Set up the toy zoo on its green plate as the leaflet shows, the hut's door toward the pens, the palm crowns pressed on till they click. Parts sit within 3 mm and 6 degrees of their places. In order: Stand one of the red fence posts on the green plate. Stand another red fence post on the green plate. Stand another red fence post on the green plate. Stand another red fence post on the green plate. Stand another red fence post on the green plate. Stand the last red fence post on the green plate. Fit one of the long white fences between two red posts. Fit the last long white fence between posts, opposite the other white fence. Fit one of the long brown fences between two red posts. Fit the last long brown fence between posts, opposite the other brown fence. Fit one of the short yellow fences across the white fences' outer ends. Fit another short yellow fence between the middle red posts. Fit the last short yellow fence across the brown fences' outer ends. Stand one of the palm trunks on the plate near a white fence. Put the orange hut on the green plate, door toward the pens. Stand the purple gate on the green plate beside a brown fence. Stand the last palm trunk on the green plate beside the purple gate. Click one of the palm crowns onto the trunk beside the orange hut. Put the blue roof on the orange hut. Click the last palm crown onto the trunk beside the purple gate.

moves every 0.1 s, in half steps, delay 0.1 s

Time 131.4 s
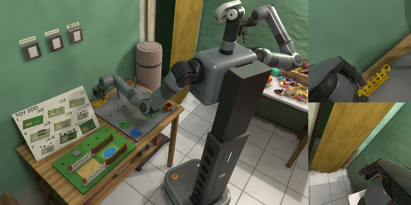C539 R653654619500600500492500600096t517487622i529606623m506607625r482607621e705657543 L412747567500600500575500434019t517471623i525435625m506436624r487460567e495698494

L491526528
L498524508
hold
hold
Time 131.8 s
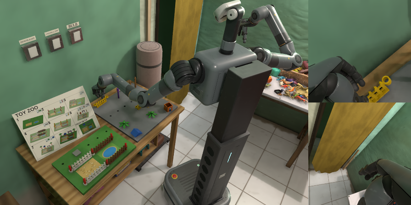C539 R653654619500600500492500600096t517487622i529606623m506607625r482607621e705657543 L410752573500600500575500434019t517471623i525435625m506436624r487460567e494696498

hold
hold
L500508498500498502500t500499500i500503499
L500516498502498504500t501493499i500505499m500503499r500500499
